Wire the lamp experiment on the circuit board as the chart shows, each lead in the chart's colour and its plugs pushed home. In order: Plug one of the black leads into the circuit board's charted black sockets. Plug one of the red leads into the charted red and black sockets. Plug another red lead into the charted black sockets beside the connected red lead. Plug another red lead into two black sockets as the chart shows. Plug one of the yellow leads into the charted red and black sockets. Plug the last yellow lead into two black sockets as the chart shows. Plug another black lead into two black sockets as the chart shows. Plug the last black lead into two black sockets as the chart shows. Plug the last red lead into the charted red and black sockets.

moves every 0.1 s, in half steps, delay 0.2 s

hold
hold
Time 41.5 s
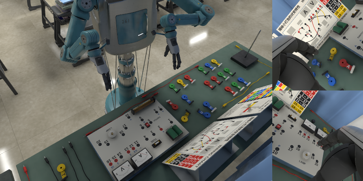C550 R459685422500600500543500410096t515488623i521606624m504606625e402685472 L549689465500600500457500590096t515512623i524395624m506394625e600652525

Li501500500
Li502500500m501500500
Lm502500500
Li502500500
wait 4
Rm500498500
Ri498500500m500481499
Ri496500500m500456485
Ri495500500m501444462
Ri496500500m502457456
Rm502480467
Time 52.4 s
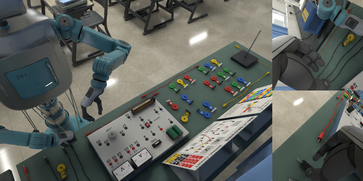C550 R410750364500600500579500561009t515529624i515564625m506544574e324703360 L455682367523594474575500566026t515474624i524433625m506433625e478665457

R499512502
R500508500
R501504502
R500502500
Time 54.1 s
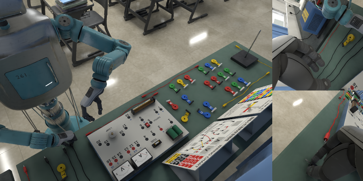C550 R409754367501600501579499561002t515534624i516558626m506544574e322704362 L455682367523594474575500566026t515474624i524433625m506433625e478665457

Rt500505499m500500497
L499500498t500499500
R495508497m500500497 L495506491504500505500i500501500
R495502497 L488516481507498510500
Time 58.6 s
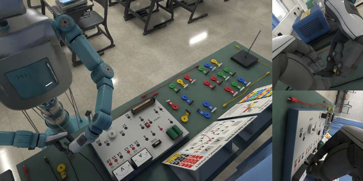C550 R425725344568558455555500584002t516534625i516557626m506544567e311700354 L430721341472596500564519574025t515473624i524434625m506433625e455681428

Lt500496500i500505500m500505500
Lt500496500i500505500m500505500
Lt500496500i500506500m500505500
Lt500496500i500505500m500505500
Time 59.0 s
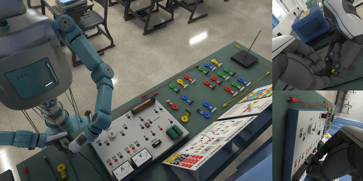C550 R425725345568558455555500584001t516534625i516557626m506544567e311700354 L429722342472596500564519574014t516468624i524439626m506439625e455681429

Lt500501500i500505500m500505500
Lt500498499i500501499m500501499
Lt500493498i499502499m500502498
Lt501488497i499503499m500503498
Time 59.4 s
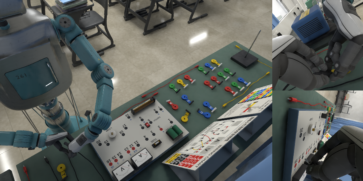C550 R425725344568558455555500584001t516534625i516557626m506544567e311700354 L429722342472596500564519574007t515466625i524445626m506444626e455681429

Lt501488497i499504499m500504498
Li499505498m500505498
Li499506498m500506498
L500500500
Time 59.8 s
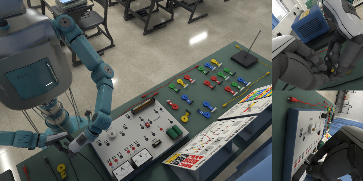C550 R425725344568558455555500583002t516534625i516557626m506544567e311700354 L429722342472596500564519574005t516464624i524445626m506444626e455681429

Rt500505498 Lm500506497
Rt500502499i500498499
Rt500499500i500501500
hold
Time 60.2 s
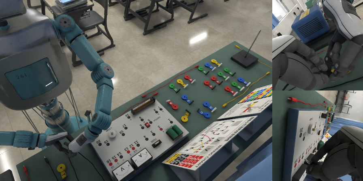C550 R425725344568558455555500583002t516534625i516557626m506544567e311700354 L429722342472596500564519574005t516465624i524445626m507444626e455681429

Rt500498500i500502500
Rt500498500i500503500
Rt500496500i499504500
Rt500492500i499510500m500500502
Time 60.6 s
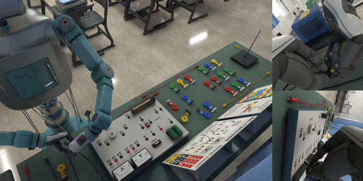C550 R425725344568558455555500584004t516532625i516559626m506544567e311700354 L429722342472596500564519574005t516465625i524446626m507444625e455681429

Rm500501504
hold
Rm500501503
Rm500500502
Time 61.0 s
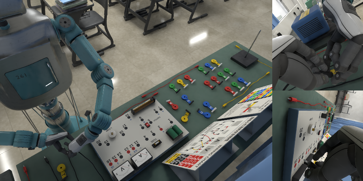C550 R425725344568558455555500584015t515526625i515567626m507544568e311700354 L429722342472596500564519574005t516465625i524446626m507444625e455681429

Rm500500502
hold
Rm500500502
hold
R498500501m500499501
Rm500499501
R498498501 Lt501488496m499505498
R493494504
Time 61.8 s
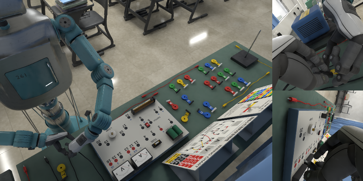C550 R425725345568558455555500584018t515524625i515569626m507544574e311700354 L429722342472596500564519574005t516465625i524446626m507444625e455681429

R488490508
R472482504502504501500 L499490502499500496500
R451476496506510505500 L495478504496502489500
R430476476511520509500 L490454507492506475500
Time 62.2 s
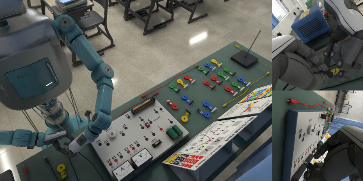C550 R424724345568558455555500583018t515524625i515569626m507544574e309700354 L429722342472596500564519574005t516464624i524445626m506444625e455681429

R418478452516528512500 L485430513486510462500
R425482448519528513500e451488498 L479414521485510459500e536460510
R442484455516526512500 L471410528485510459500
R470484470512520511500 L462414541486508467500
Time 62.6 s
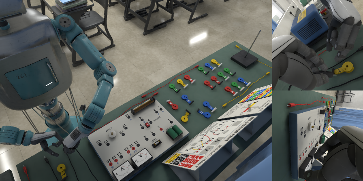C550 R409719340558565451566497575018t515524625i515569626m507544574e298698354 L428712343490599495570511571005t516464624i524445626m506444625e460678431

R494484481509516508500 L454420554487504477500
R510482491506512505500 L447424565489502485500
R513482496506510505500 L442426570488500489500
R514482498506508505500 L443430568489500493500
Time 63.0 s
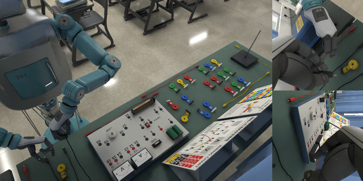C550 R401716333545574450577496563018t515524625i515569626m507544574e295697353 L421693352514598483575500566005t516464624i524445626m506444625e466671432

R513484496506508505500 L446434563491500492500
R515486495506508505500 L456450549494502494500
R515484495506508505500 L472466532497502497500
R515484495503510503500 L497478503499500498500
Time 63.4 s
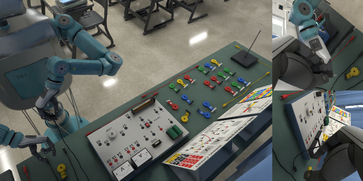C550 R404712332539577450582496558018t515524625i515569626m507544574e301697352 L409678366522594475575500567005t516464624i524445626m506444625e468665431

R513484496505510503500 L523482472499500498500
R513484496506508505500 L548478437497500497500
R515484495506508505500 L569470410494500495500
R515484495506508505500 L579466396494500495500
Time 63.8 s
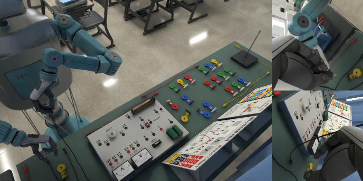C550 R407709331534580451585496552018t515524625i515569626m507544574e307697351 L408672367524593473575500566005t516464624i524445626m506444626e468662428

R514484498506508505500 L582466393494500495500
R513484496506510505500 L578464394492502494500
R513484496506510505500 L576462399492500494500
R513484496505508503500 L558458424494500495500
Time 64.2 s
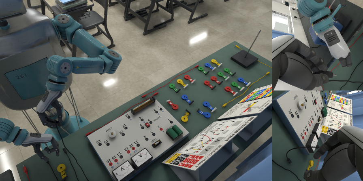C550 R410706330528583452589497546018t515524625i515569626m507544574e313695349 L424665346527592470575499566005t516464624i524445626m506444625e467655424

R515484495505508503500 L535452456495500497500
R513484496506510505500 L515444481
R514484498504508505500 L505442494
R513486496504508505500 L499440498
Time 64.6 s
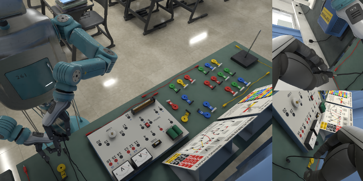C550 R412702329522586454592498540018t515524625i515569626m507544574e319694348 L437656330529590467575500566005t516464624i524445626m506444626e463647418

R513484494505508503500 L499436498
R510488497505506503500 L500418500499500498500
R508492498502504501500 L498398501
L498402501
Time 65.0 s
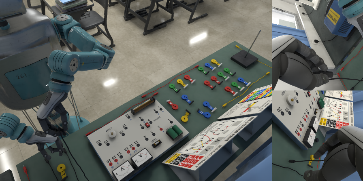C550 R415699328516588456594500534018t515524625i515569626m507544574e325691346 L438643329530589466575500566005t516464624i524445626m506444626e461638415

R500498500500502500500 L498426501
L500456500
hold
hold
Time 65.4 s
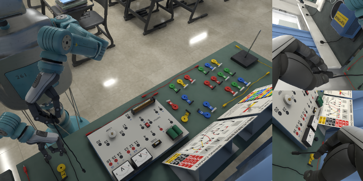C550 R416698328515589457595500532018t515524625i515569626m507544574e327691346 L437623329530589466575500566005t516464624i524445626m506444626e456624412

hold
L500500500t502490497
hold
hold
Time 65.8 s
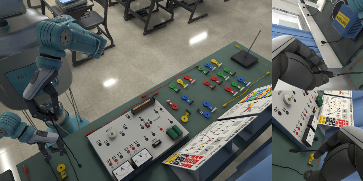C550 R416698328514589457595500532018t515524625i515569626m507544574e327691346 L437621329530589466575500566005t516464624i524445626m506444626e455622412

Ri500502500m499500501
Rt499492501i501511501m499501509
Rt499479501i501523501m498514534
Rt500471500i504530499m498537547
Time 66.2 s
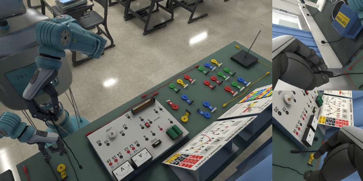C550 R416698328514589457595500532018t515524625i515570626m506543574e327691346 L437621329530589466575500566005t516464624i524445626m506444625e455622412

Rt501472498i507525498m499557540
Rt501481497i506515497m502545519
Ri505506498m502531503
Rm502513499
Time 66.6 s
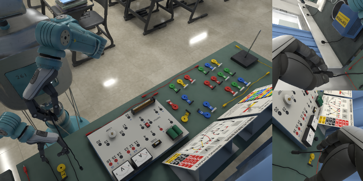C550 R416698328514589457595500532075t515497625i519600626m504575622e327691346 L437621329530589466575500566005t516464624i524445626m506444625e455622412

hold
hold
Rm500501500
hold
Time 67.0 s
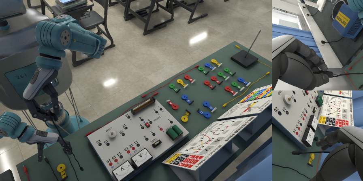C550 R416698328514589457595500532096t515488623i524602626m506605625e327691346 L437621329530589466575500566005t516464624i524445626m506444625e455622412

hold
hold
hold
hold
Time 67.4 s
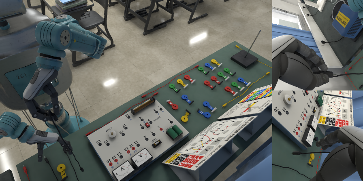C550 R416698328514589457595500532096t515488623i524601626m506606625e327691346 L437621329530589466575500566005t516464624i524445626m506444625e455622412

hold
hold
Lt500490497m500505498
hold
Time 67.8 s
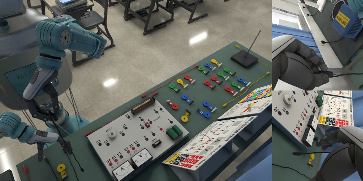C550 R416698328514589457595500532096t515488623i524601626m506606625e327691346 L437621329530589466575500566005t516464624i524445626m506444625e455622412

hold
hold
R511512501500496500500t500501500i500502499m500498500
R526530504500494500500t500506501i500496499m500493500
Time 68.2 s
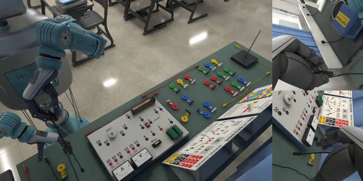C550 R416698328514589457595500532096t515488623i524601626m506606625e327691346 L437621329530589466575500566005t516465624i524445626m507444626e455622412

R549554510500490500500t500512501i500491499m500487500
R567574513500486500500t500516501i500492499m500487500
R571580505500486500500t499514500i500491499m500488500e534496508
R566576496500486500500t499513500i500488500m500488500e536488501
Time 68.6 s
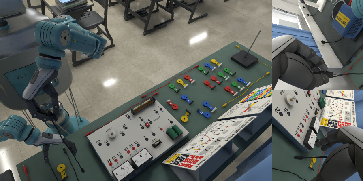C550 R422705329516589458593500536090t516493624i523596626m506600625e330692348 L437621329530589466575500566005t516465624i524445626m507444626e455622412

R550560480t500514500i500487500m500488500
R534544469499496498500t500514500i500487500m500488500
R520528471t500511500i500488500m500488500
R513516479t500509500i500489500m500488500
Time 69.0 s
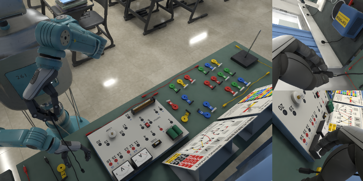C550 R436720328519589460590501544058t515510624i523583625m506584625e338690350 L437621329530589466575500566005t516465624i524445626m507444626e455622412

R505508490t500499500i501500500m500499500
Rt501503500i500499500m500499500
Rt500502500i500498500m500497500
Rt500504500
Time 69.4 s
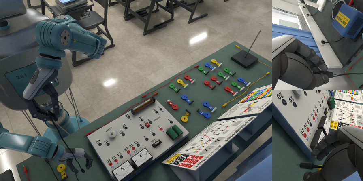C550 R439725324520589460589500545034t515522624i524570625m506571625e341688350 L437621329530589466575500566005t516465624i524445626m507444626e455622412

Rt500501500i500499500m500499500
Rt500502500i500499500m500498500
R501506496t500504500i500496500m500495500
R500512494m500495500
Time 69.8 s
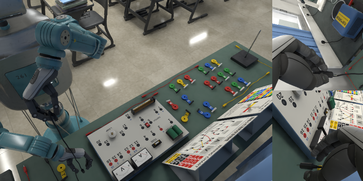C550 R439725324520589459589500545031t515524624i524569625m506569625e341688350 L437621329530589466575500566005t516465624i524445626m507444626e455622412

R500512494t500505500i500496500m500495500
R501508496t500505500i500496500m500495500
R501504498i500496500m500495500
Rt500504500i500495500m500495500
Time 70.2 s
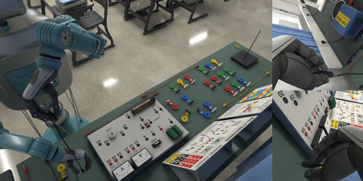C550 R439727323520589459589500545023t515527624i524565625m506565625e341688350 L437621329530589466575500566005t516465624i524445626m507444626e455622412

Rt500504500i500495500m500495500
Rt500505500i500495500m500495500
Rt500505500i500495500m500495500
Rt500505500i500495500m500495500
